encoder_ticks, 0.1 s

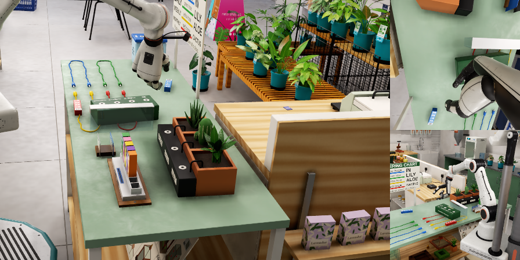R joints 30 31 83 1 81 83, 693 -205 147, 63 56 -53, -51 -21 -83, 24, tips 22 35 177, 21 98 178, 9 62 106, -14 57 93, -30 55 84. Torso joints 505. Base. Camera -288 -1764 773, 54 73 -41, 82 -56 7
2391,2398,2987,2062,2966,2993,24,22,35,177,21,98,178,9,62,106,-14,57,93,-30,55,84,505,0,0,2048

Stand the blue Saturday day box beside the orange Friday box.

2354,2405,2967,2023,2947,2961,24,22,35,176,21,98,178,9,62,105,-14,58,93,-30,55,84,505,0,0,2048
